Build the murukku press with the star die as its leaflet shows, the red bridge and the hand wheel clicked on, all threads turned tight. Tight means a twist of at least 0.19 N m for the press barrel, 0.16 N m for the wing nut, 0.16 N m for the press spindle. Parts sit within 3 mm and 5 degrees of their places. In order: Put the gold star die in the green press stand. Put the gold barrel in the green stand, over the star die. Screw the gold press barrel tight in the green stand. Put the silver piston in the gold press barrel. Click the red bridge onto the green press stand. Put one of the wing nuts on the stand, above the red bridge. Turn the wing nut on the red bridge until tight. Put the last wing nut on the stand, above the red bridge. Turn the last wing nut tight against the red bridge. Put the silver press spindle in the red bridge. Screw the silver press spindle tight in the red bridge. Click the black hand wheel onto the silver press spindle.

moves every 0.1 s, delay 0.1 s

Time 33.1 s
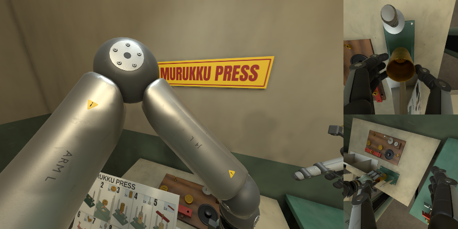C519 R601566310471591530596529507126t500425645i523574647m500574647r477574647e627515214 L535626295500600500448500415066t500541645i523463646m500457647r477463646e481498301 E522519

L499499499500477500500t500500501m500502500
L499499499500455500500t500499500
L499499499499445500500m500502500e497509513
L500499500499444500500
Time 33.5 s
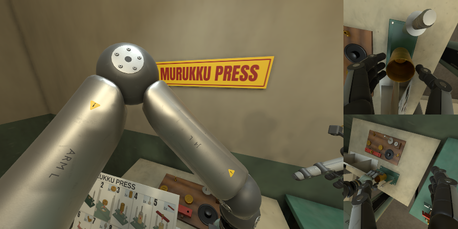C519 R601566310471591530596529507126t500425645i523574647m500574647r477574647e627515214 L535626294500600500480500402068t500543645i523459647m500457647r477459647e480500304 E522519

L500499499500444500500m500501500
L500499499500443500500
L500499500500443500500e498510512
L499499501500442500500
